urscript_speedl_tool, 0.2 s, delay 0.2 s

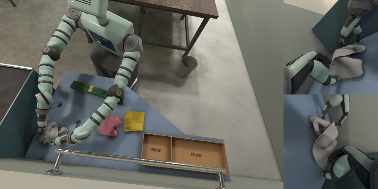R -509 858 168, -41 90 -12, 9 -9 -99, 33, tips 13 17 104, 17 62 105, 3 62 105. L -385 850 84, -39 92 5, 85 34 40, 32, tips 13 -17 104, 18 -62 105, 3 -62 105. Base. Camera 875, 10 90 43, 99 -11 0

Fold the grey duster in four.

speedl(in_tool([0.001, -0.003, -0.003, 0.00, 0.00, 0.00]), a=5) # right
rq_move(151) # right
set_thumb([0.000, 0.000, 0.000]) # right
set_index([0.000, 0.000, 0.000]) # right
set_middle([0.000, 0.000, 0.000]) # right
speedl(in_tool([0.000, 0.000, 0.000, 0.00, 0.00, 0.00]), a=5) # left
rq_move(153) # left
set_thumb([0.000, 0.000, 0.000]) # left
set_index([0.000, 0.000, 0.000]) # left
set_middle([0.000, 0.000, 0.000]) # left
set_base([0.000, 0.000, 0.00])
